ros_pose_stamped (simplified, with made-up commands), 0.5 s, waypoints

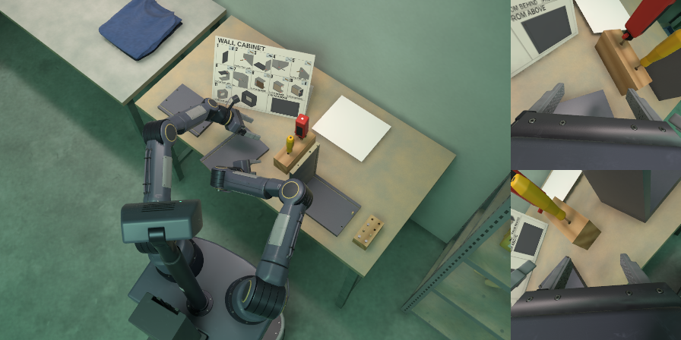R 516 86 107, 65 -31 -69, -72 -55 -42, 80. L 682 206 109, 37 -67 -64, -66 -68 32, 104. Base. Camera -233 -416 1924, 37 26 -89, 50 -87 -4
right_pose: {position: {x: 0.5162, y: 0.0855, z: 0.1074}, orientation: {x: -0.791, y: 0.471, z: -0.389, w: 0.033}}
right_gripper: {position: 0.0803}
left_pose: {position: {x: 0.6823, y: 0.2061, z: 0.1088}, orientation: {x: 0.863, y: -0.279, z: 0.308, w: 0.288}}
left_gripper: {position: 0.1042}
base: {forward: 0.0000, left: 0.0000, turn_left: 0.000}

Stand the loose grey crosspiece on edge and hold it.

right_pose: {position: {x: 0.5162, y: 0.0857, z: 0.1074}, orientation: {x: -0.791, y: 0.470, z: -0.390, w: 0.032}}
left_pose: {position: {x: 0.6822, y: 0.2062, z: 0.1087}, orientation: {x: 0.863, y: -0.279, z: 0.308, w: 0.288}}
base: {forward: -0.0279, left: 0.1114, turn_left: -0.174}
